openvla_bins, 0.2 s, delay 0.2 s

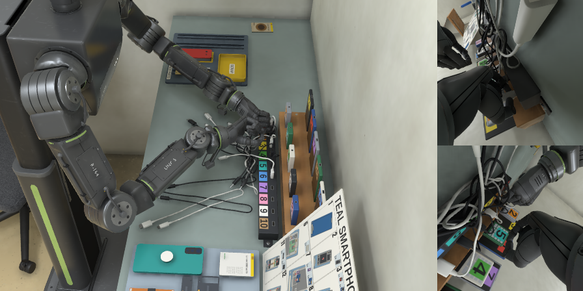R 129 -20 1437, 96 26 -6, 22 -69 69, 0, tips 14 33 90, 17 42 91, 5 37 57, -8 35 50, -18 33 46. L 162 -64 1572, 93 20 30, -8 -69 72, 1, tips 10 -31 90, 15 -51 92, 5 -38 53, -9 -36 47, -18 -35 43. Base. Camera 1109, 0 -71 -71

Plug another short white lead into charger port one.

128 128 128 128 128 128 0 128 128 128 128 127 127 128 128 128 128 128 128 128 128 128 128 128 128 121 132 133 0 128 128 128 128 128 128 128 128 128 128 128 128 128 128 128 128 128 128
